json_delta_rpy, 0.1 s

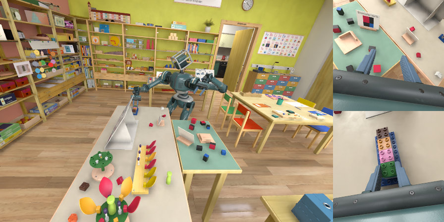R 637 -186 47, 54 46 -70, 64 -77 -1, 30. L 414 410 303, 74 -11 -67, -16 -99 -1, 56. Base. Camera 1610 866 695, -75 -49 -44, -58 81 9

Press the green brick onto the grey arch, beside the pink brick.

{"right": {"position": {"x": 0.0, "y": -0.1, "z": 3.9}, "rotation": {"roll": 0.3, "pitch": -0.2, "yaw": 0.0}, "grip": 0.01}}
